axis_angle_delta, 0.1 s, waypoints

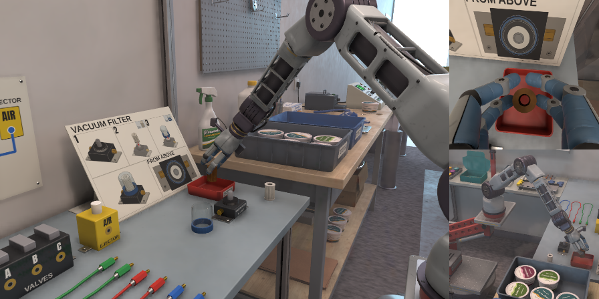R 970 -310 100, 63 6 -77, 10 -99 0, 6, tips 18 -12 143, 18 10 142, -18 22 146, -18 -22 146. Camera 387 584 451, 49 -83 -27, -86 -50 -1

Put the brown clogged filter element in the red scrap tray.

position: 0.0 0.0 -4.2; gripper: 0.5; thumb: 0.0 0.0 0.0; index: 0.0 -0.1 0.0; middle: 0.0 -1.4 -0.4; ring: 0.0 1.4 -0.5
